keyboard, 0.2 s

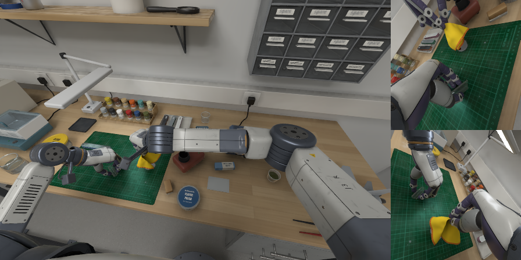R -205 466 340, -16 98 14, -73 -21 65, 0, tips 14 39 125, 22 48 125, 6 49 126, -12 47 121, -28 88 110. L -337 553 309, 0 100 0, -77 0 -64, 16, tips 15 -28 124, 21 -59 126, 4 -60 125, -12 -57 122, -28 -58 109. Camera 572, 0 71 70, 100 0 0

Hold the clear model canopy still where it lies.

L> f1 x1 thumb 0 3 0 index 0 -1 -1 middle 0 2 0 ring 0 4 0 little 0 3 0
